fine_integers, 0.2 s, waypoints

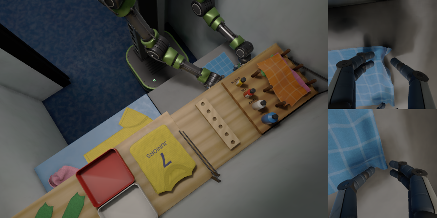R 575 67 11, 43 13 -89, 89 -20 40, 32, tips 0 -25 146, 12 24 147, -12 24 147. L 574 267 10, 3 3 -100, 98 -20 2, 36, tips 0 27 146, 12 -26 147, -12 -26 146. Base. Camera 700 -405 1376, -16 10 -98, 57 82 0
57515,6711,1063,22159,18601,6377,3213,0,-2535,14575,1151,2379,14651,-1152,2397,14669,57392,26668,987,-24314,-19780,-726,3597,0,2731,14572,1152,-2581,14665,-1152,-2571,14632,0,0,0

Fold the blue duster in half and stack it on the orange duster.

56906,6746,2215,21620,18211,7294,4143,0,-2934,14565,1151,2903,14647,-1152,2826,14663,57083,26645,2468,-24432,-19887,-1019,4241,0,3035,14564,1151,-2908,14659,-1151,-2947,14622,1,-1,1
